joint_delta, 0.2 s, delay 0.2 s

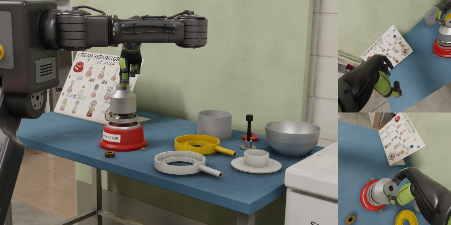R joints 89 62 -90 120 71 -61 41, 455 -197 218, -9 3 -100, 92 38 -7, 38, tips 16 18 124, 23 72 125, 6 69 125, -10 43 56, -22 42 51. L joints 114 50 -105 111 86 -57 36, 494 143 314, -1 0 -100, -87 49 1, 25, tips 16 -19 106, 17 -74 107, 7 -43 74, -10 -40 66, -21 -40 59. Torso joints 432. Base. Camera -1216 -840 524, 94 27 -22, 28 -96 1

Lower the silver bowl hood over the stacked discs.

R471498490497466523510486t501520496i499488497m500493497r500500500l500500500 L500500500501500500500501m500500500r500500500l500500500 B500500500
